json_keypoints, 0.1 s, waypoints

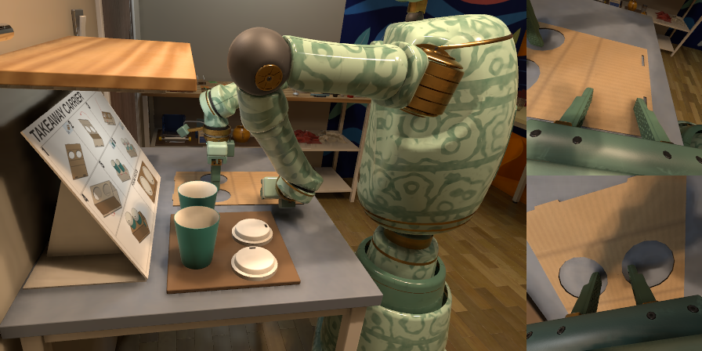R 521 116 16, 0 1 -100, 40 -92 -1, 41. L 354 115 17, 34 -77 -54, -91 -40 0, 62. Base. Camera 211 959 437, 19 -89 -40, -97 -24 8
{"right": {"points": [521.2, 114.6, 136.5, 509.2, 143.9, 16.8, 533.3, 88.2, 16.2]}, "left": {"points": [313.1, 207.0, 82.5, 316.3, 98.2, 17.3, 391.5, 131.5, 17.3]}, "base": [0.0, 0.0, 0.000]}

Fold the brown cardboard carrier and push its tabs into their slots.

{"right": {"points": [523.9, 115.9, 132.5, 510.8, 144.2, 12.7, 535.7, 88.9, 12.3]}, "left": {"points": [314.8, 207.1, 74.5, 316.8, 100.4, 6.0, 391.9, 133.9, 5.4]}, "base": [0.1, 0.2, 0.000]}
